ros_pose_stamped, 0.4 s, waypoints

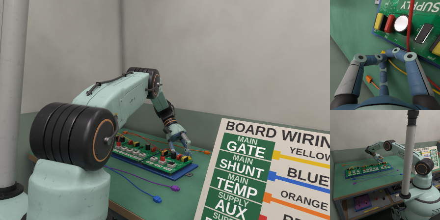R 543 122 19, -17 -68 -71, 17 69 -70, 5, tips 0 -3 138, 13 2 143, -15 2 144. Base. Camera -265 -402 401, 77 61 -19, 63 -78 1
pose: {position: {x: 0.5432, y: 0.1220, z: 0.0187}, orientation: {x: -0.110, y: -0.918, z: 0.377, w: 0.049}}
gripper: {position: 0.0045}
thumb: {thumb_x: 0.0000, thumb_y: -0.0030, thumb_z: 0.1382}
index: {index_x: 0.0129, index_y: 0.0024, index_z: 0.1432}
middle: {middle_x: -0.0145, middle_y: 0.0022, middle_z: 0.1437}
base: {forward: 0.0000, left: 0.0000, turn_left: 0.000}

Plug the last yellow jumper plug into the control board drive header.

pose: {position: {x: 0.5433, y: 0.1219, z: 0.0392}, orientation: {x: -0.110, y: -0.918, z: 0.377, w: 0.048}}
gripper: {position: 0.0263}
thumb: {thumb_x: 0.0000, thumb_y: 0.0115, thumb_z: 0.1277}
index: {index_x: -0.0231, index_y: -0.0126, index_z: 0.1133}
middle: {middle_x: 0.0216, middle_y: -0.0122, middle_z: 0.1136}
